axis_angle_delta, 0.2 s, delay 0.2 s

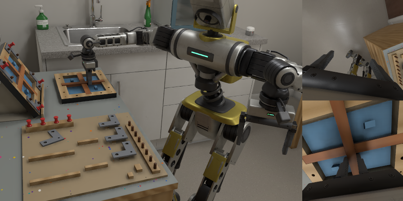R 173 -604 32, 0 0 -100, -44 -90 0, 25. L 330 369 204, 0 0 -100, 42 -91 0, 110. Base. Camera 1069 597 671, -68 -58 -45, -67 74 6

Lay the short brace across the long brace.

right position: 0.0 0.0 -0.3; rotation: 0.30 -0.95 -0.03 0.1; gripper: 3.6
left position: 0.0 0.0 0.0
base: 0.0 0.0 0.0
